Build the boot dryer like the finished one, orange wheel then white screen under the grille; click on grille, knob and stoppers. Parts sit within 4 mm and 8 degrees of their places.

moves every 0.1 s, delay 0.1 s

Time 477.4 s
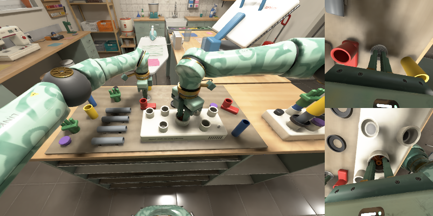C546 R519590322501600500553499415019e588523303 L475603370501600499496501600011e441540306

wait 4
R500498499 L500498500
R500490499 L500490500
R502480499 L501479499
R511472495 L504465495
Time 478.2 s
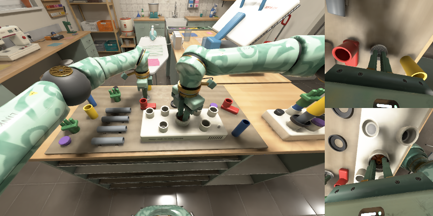C546 R520586322501600500553499415019e588521302 L475599370501600499497501600011e441538306

R524469490 L508456491
R537471486 L517453481
R545475483 L527457471
R549479481500500499500 L535468462
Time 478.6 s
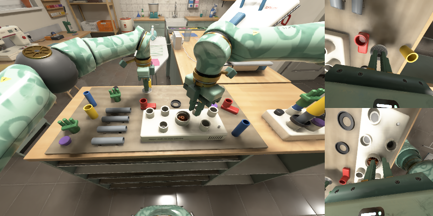C546 R533575317500600500553500415019e601515293 L482581363501600500497500600011e438526305

R551480481 L539479457
R552482481 L542489454
R551483481 L544495453e508497499
R548485482 L544499453500500500500e513501500
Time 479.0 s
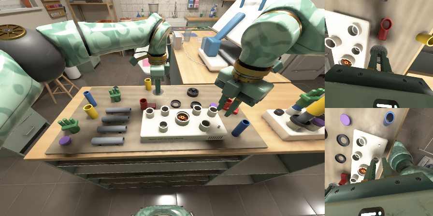C546 R554567310501600501553500415019e618515276 L499575344500600500497500600011e439521303

R544486483 L543501454
R535489487 L539503458
R525493490 L534505463
R513496495 L525508472
